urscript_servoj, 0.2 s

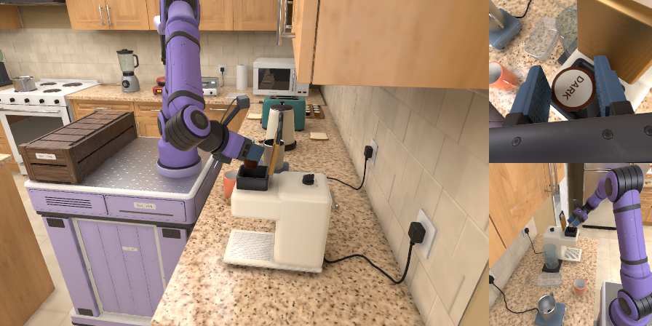R joints 56 26 -13 103 59 91 44, 586 -496 326, 63 62 -47, 70 -71 1, 46. Camera 664 -1181 619, -12 89 -43, 99 14 0
servoj([0.9838, 0.4576, -0.2271, 1.7942, 1.0283, 1.5914, 0.7673])
rq_move(129)

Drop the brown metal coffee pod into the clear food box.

servoj([0.9610, 0.3502, -0.2494, 1.9102, 0.9987, 1.5316, 0.7846])
rq_move(142)
